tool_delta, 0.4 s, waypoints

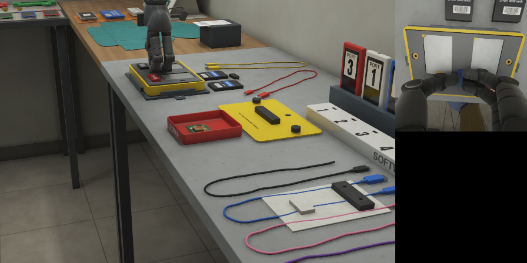R -109 389 1397, -1 100 2, 32 3 -95, 4, tips 0 -15 159, 15 12 160, -15 12 160. Base. Camera 1278, 0 37 93, 100 1 0

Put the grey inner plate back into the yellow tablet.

R501500507500500500496t500512492i500490495m500491495 B500500500
